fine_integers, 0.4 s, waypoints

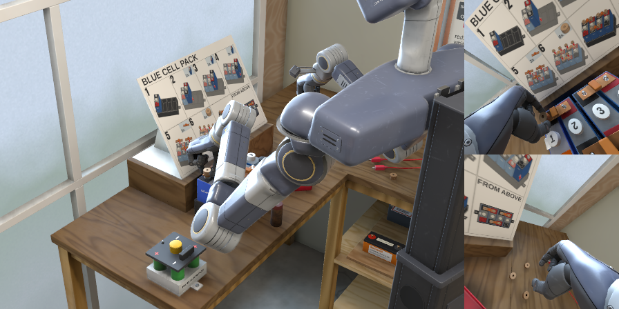R 624 -296 172, 0 0 -100, 96 -29 0, 16, tips 15 25 124, 16 69 125, 7 43 74, -10 40 66, -21 39 60. L 539 134 143, 0 0 -100, -96 -29 0, 7, tips 17 -31 123, 16 -62 125, 7 -45 70, -10 -42 62, -22 -41 56. Base. Camera -666 954 1085, 68 -51 -52, -60 -80 1
62396,-29569,17248,25177,18697,12,1601,1521,2479,12410,1564,6871,12532,668,4288,7382,-972,3984,6584,-2104,3942,5951,53886,13373,14255,25220,-18657,4,696,1674,-3115,12313,1556,-6162,12501,683,-4461,6958,-985,-4188,6208,-2202,-4112,5555,0,0,0

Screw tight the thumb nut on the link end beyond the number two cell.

62389,-29589,17244,25177,18697,16,1601,1535,2517,12413,1561,6825,12533,666,4295,7401,-977,3975,6574,-2079,3945,5964,53875,13362,14278,25223,-18658,6,0,1261,-4545,11956,1929,-4646,12043,675,-4467,6891,-986,-4189,6223,-2185,-4112,5556,5,-13,-2
